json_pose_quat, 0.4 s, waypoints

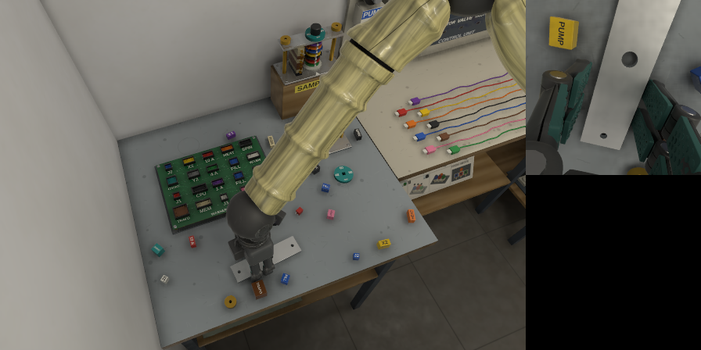R 634 47 838, -1 0 -100, -95 32 0, 51. Base. Camera 396 246 1679, 39 -38 -84, -71 -70 -2
{"arm": {"position": [0.634, 0.047, 0.838], "rotation": [0.003, 0.584, -0.812, -0.001], "gripper": 0.051}, "base": [0.000, 0.000, 0.000]}

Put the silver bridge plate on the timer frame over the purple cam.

{"arm": {"position": [0.634, 0.047, 0.839], "rotation": [0.003, 0.591, -0.807, -0.001], "gripper": 0.034}}
